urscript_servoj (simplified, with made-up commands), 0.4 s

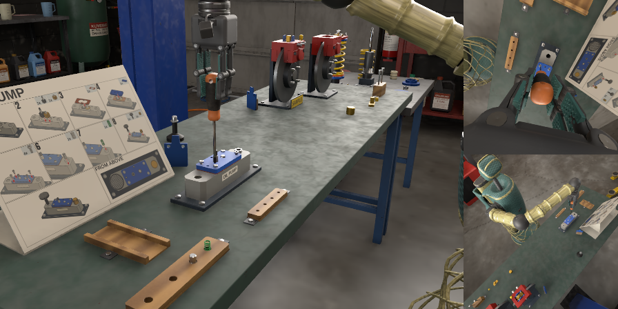R joints 115 3 85 77 114 92 -11, 711 243 249, 1 0 -100, 100 -9 1, 31. Torso joints 468. Camera 326 1094 453, 35 -87 -36, -93 -38 0
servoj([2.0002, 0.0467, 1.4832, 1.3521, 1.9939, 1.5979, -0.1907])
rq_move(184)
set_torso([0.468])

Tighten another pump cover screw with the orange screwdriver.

servoj([1.9384, 0.0489, 1.5668, 1.3530, 1.9215, 1.6657, -1.0223])
rq_move(203)
